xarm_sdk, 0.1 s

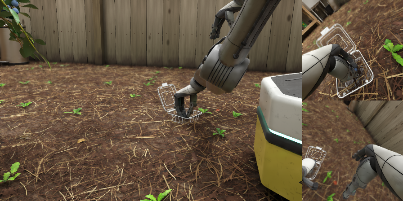R 621 -77 346, 0 0 -100, 100 0 0, 104, tips 9 -10 133, 25 112 135, 7 113 135, -11 113 131. L 646 83 23, 0 0 -100, -96 -28 0, 1, tips 17 -40 134, 25 -63 136, 6 -51 135, -11 -52 132. Camera -268 798 407, 83 -49 -27, -51 -86 1
right.set_servo_cartesian([621.2, -76.9, 346.0, -179.9, 0.0, 90.0])
right.set_gripper_position(850)
right.move_thumb(8.8, -9.9, 133.1)
right.move_index(24.9, 112.2, 134.9)
right.move_middle(6.5, 112.7, 135.4)
right.move_ring(-11.4, 113.1, 131.4)
left.set_servo_cartesian([645.7, 82.9, 23.1, -179.9, -0.1, -73.8])
left.set_gripper_position(4)
left.move_thumb(16.9, -40.4, 133.7)
left.move_index(25.1, -63.5, 135.6)
left.move_middle(6.3, -50.7, 135.3)
left.move_ring(-11.0, -51.7, 131.6)

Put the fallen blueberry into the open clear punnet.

right.set_servo_cartesian([621.3, -76.8, 346.0, -179.9, 0.1, 90.0])
left.set_servo_cartesian([645.8, 82.9, 25.1, -180.0, -0.1, -73.8])
left.move_thumb(16.9, -39.4, 133.7)
left.move_index(25.1, -64.5, 135.6)
left.move_middle(6.3, -51.7, 135.3)
left.move_ring(-11.0, -52.1, 131.6)
